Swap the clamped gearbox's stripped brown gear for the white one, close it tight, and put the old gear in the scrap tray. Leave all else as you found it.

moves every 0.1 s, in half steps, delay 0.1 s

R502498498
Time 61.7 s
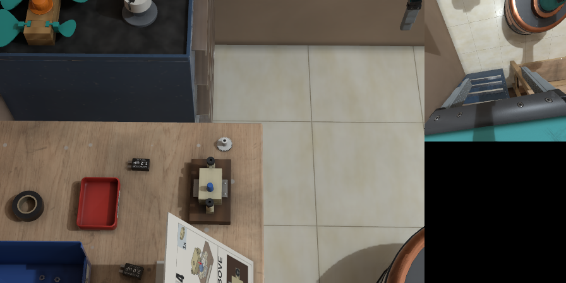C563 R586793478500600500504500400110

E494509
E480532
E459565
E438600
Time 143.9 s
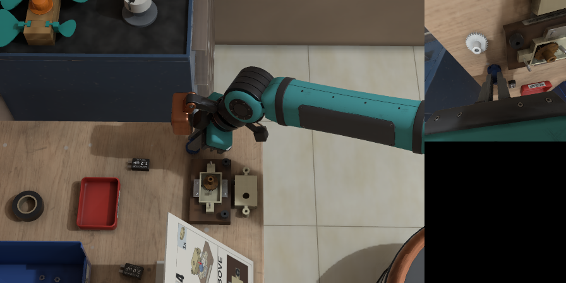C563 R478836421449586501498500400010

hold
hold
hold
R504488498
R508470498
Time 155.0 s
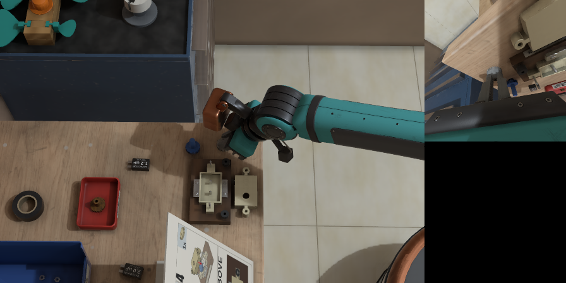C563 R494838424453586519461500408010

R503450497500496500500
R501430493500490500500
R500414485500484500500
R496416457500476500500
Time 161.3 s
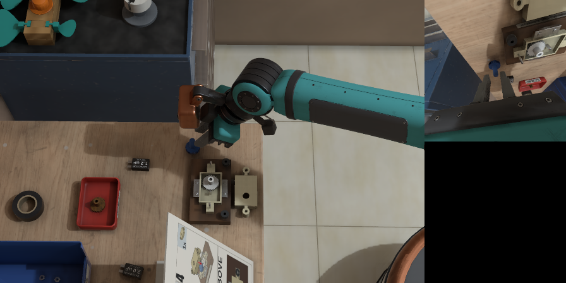C563 R481830421450586501498500400022

R484526498
R488520498
hold
hold
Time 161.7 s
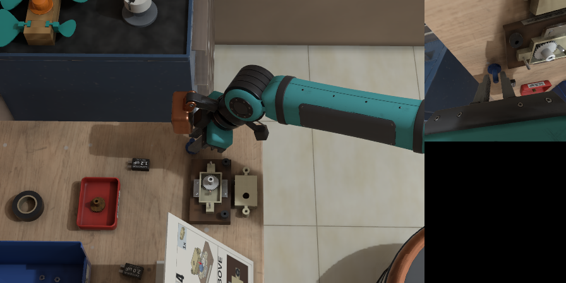C563 R478836421450586501498500400022

hold
R502498498500500500478
hold
hold
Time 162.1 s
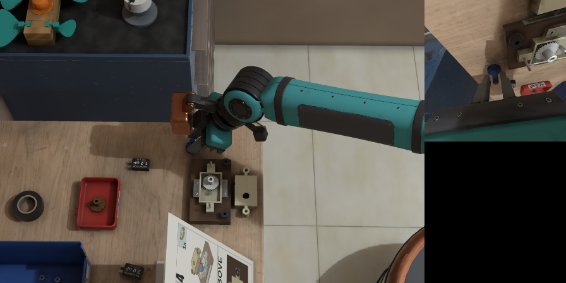C563 R478836421450586501498500400012

hold
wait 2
R502480498
R502460498
R502426498
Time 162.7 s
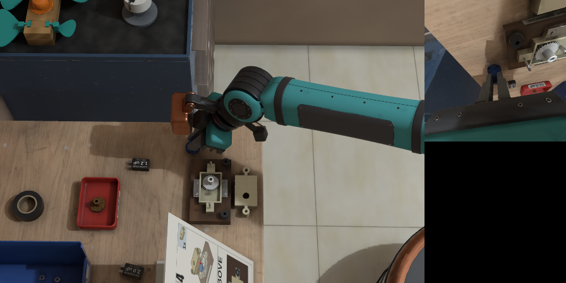C563 R478834421450587501498500400010

R504408492
R513416464
R527440429
R536470399
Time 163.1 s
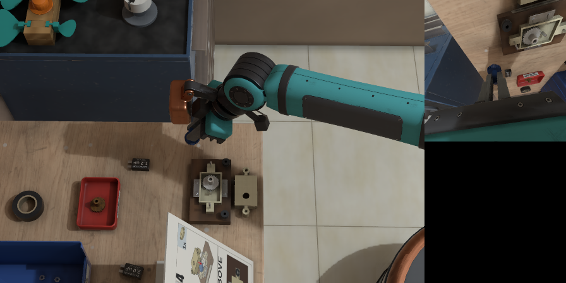C563 R479821417450587501498500400010

R540488385
R540504389
R534512401
R525524435
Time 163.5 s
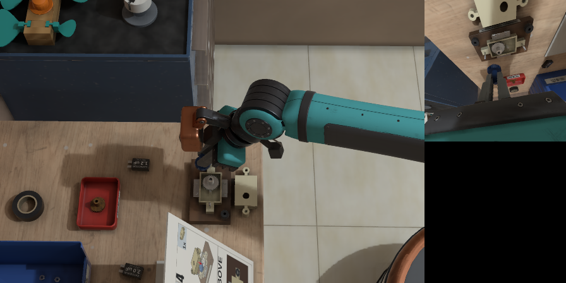C563 R485819398450586502498501400010

R511532468
R504524492
hold
hold
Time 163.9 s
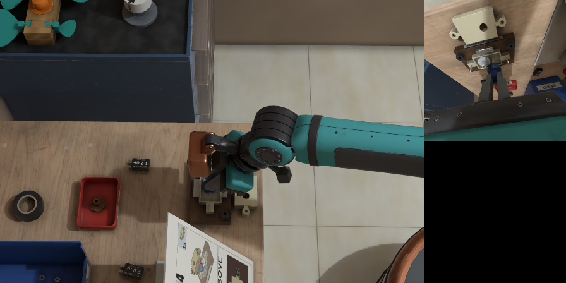C563 R487824392450587501498500400010

hold
R502498500
hold
hold
R502498500
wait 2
R502500498
R504504498
R504510498
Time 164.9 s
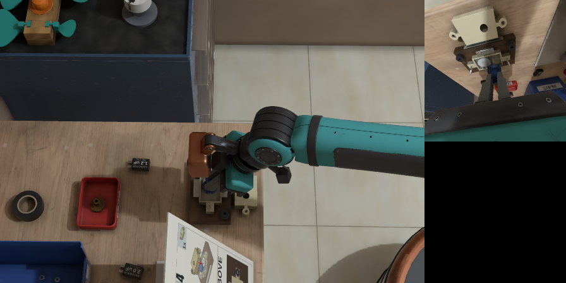C563 R487825392450587501498500400010

R504512500
R502512500
R502510500
R502510498
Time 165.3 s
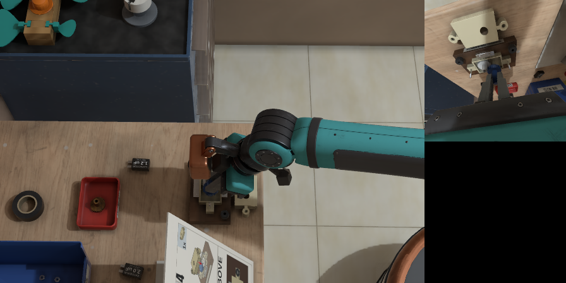C563 R487827392450586501498500400010

R502512500
R502512500
R502510500
R502508500
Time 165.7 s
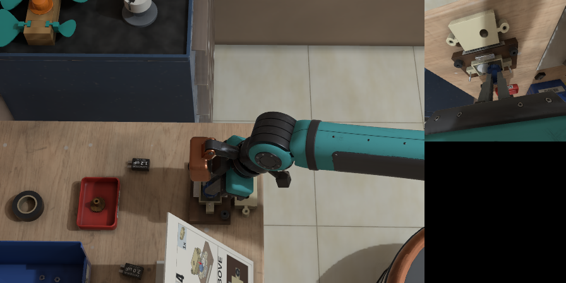C563 R487829392450586501498500400010

hold
hold
R502498500500500500500
hold
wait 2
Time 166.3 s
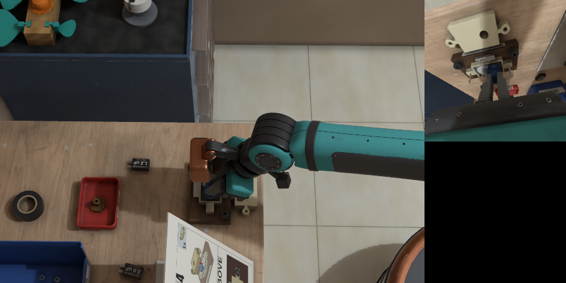C563 R487830392449586501498500400010

R502498500500500500512
hold
hold
hold
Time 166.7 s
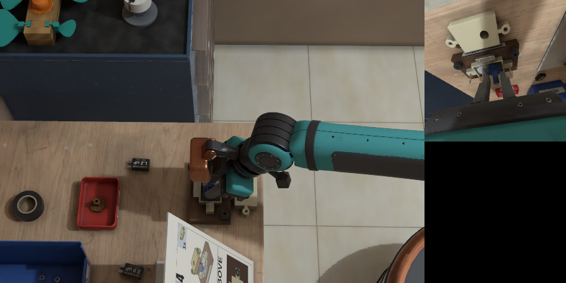C563 R487830393450586501498500400022

R502496498
R506492498
R512486500
R522476500
R528468499
R528466497
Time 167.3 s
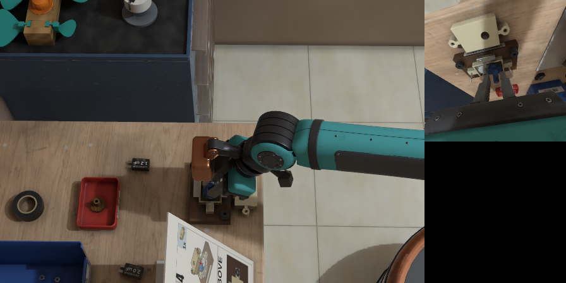C563 R489827393450586501498500400022

R522474498
R514484500
hold
hold
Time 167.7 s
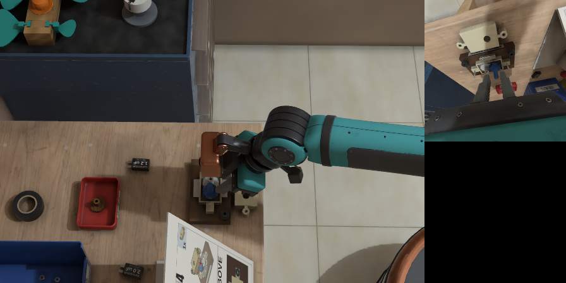C563 R493823392450586501498500400022

hold
R518498500500500500540
R540500503500500500540
R572500507500500500540
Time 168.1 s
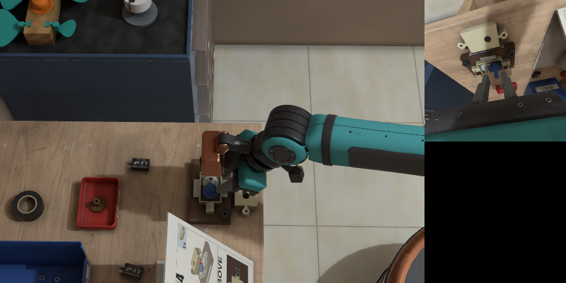C563 R494824393450586501498500400048

R592506510500500500520
R592528508
R574550507500502500500
R544560503
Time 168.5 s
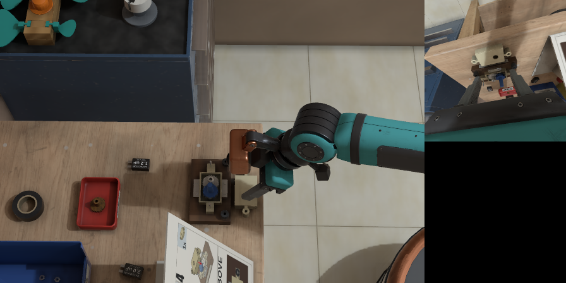C563 R509826394449586501498500400064

R520550502
R506528500
R502510500
hold
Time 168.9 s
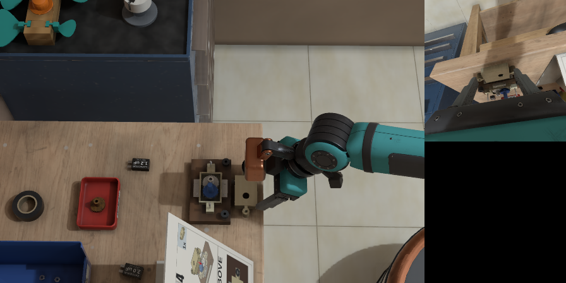C563 R513835395450586501497500400078

hold
hold
R496512500
R492526500
R490536500
